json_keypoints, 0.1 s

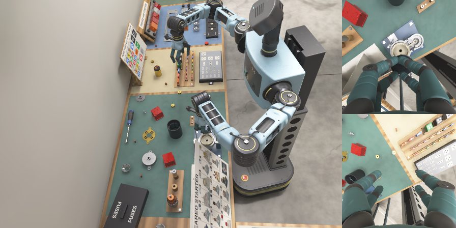R 396 -327 1081, 1 0 -100, -72 -70 0, 69, tips 19 -43 131, 19 43 131, -19 43 131, -19 -43 131. L 381 110 988, -2 0 -100, -74 -67 1, 0, tips 19 5 130, 19 -8 130, -19 -8 131, -19 8 130. Base. Camera 503 829 2124, 2 -60 -80, -97 18 -16
{"right": {"points": [395.3, -327.1, 1201.2, 428.3, -296.4, 1081.4, 364.2, -358.4, 1081.0], "thumb": [18.9, -42.8, 130.8], "index": [18.6, 42.6, 130.8], "middle": [-18.6, 42.8, 131.0], "ring": [-18.6, -43.2, 131.1]}, "left": {"points": [383.3, 109.4, 1107.7, 374.1, 103.1, 987.8, 388.9, 116.6, 987.6], "thumb": [18.7, 5.0, 130.4], "index": [18.6, -8.1, 130.4], "middle": [-18.6, -8.3, 130.6], "ring": [-18.6, 8.0, 130.4]}, "base": [0.0, 0.0, 0.000]}

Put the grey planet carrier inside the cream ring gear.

{"right": {"points": [395.1, -327.1, 1201.3, 428.2, -296.4, 1081.5, 364.0, -358.5, 1081.2], "thumb": [18.9, -43.4, 130.7], "index": [18.6, 43.2, 130.8], "middle": [-18.6, 42.4, 131.0], "ring": [-18.6, -43.0, 131.1]}, "left": {"points": [382.3, 109.8, 1084.3, 373.3, 103.1, 964.4, 388.1, 116.6, 964.2], "thumb": [18.0, -2.3, 127.1], "index": [19.6, 3.9, 124.4], "middle": [-17.6, 5.7, 123.6], "ring": [-17.6, -7.0, 122.4]}, "base": [0.0, -0.1, 0.000]}
